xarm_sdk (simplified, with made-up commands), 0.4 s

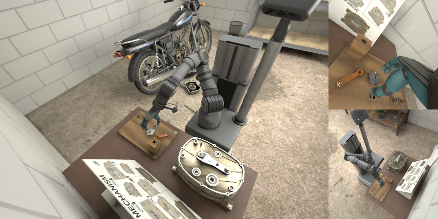R 374 -181 57, 2 0 -100, 91 -41 2, 54, tips 13 6 105, 17 72 105, 3 73 105. Base. Camera 700 189 695, -52 -44 -73, -60 79 -6
arm.set_servo_cartesian([374.5, -181.1, 56.6, 178.8, -0.3, 65.9])
arm.set_gripper_position(568)
arm.move_thumb(12.7, 6.1, 104.6)
arm.move_index(17.3, 72.1, 105.0)
arm.move_middle(3.1, 73.1, 105.2)
base.move(0.0, 0.0, 0.0)

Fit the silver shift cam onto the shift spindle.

arm.set_servo_cartesian([375.6, -182.2, 47.8, 178.9, -0.1, 65.6])
arm.set_gripper_position(569)
arm.move_thumb(12.8, 6.3, 104.5)
arm.move_index(17.3, 72.3, 105.0)
arm.move_middle(3.2, 73.3, 105.2)
base.move(-0.1, -0.1, 0.0)
